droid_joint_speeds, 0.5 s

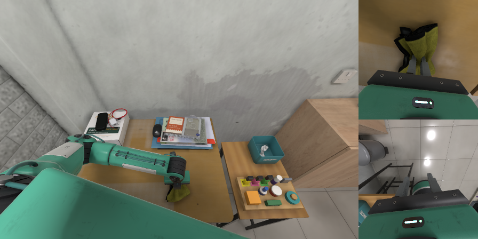R joints 1 93 -40 88 96 -51 57, 376 -695 118, 1 1 -100, -89 -46 -1, 50. L joints 39 35 -88 115 39 -83 101, 353 101 19, 2 0 -100, 32 -95 1, 12. Torso joints 729. Base. Head 17 49. Camera 127 21 778, 63 20 -75, 29 -96 0

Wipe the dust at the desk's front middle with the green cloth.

[0.00, 0.01, 0.00, 0.01, 0.00, 0.01, 0.01, 0.55, -0.07, 0.32, -0.01, 0.18, -0.05, 0.14, -0.07, 0.94, 0.000, 0.000, 0.000, 0.000, 0.00, 0.00]
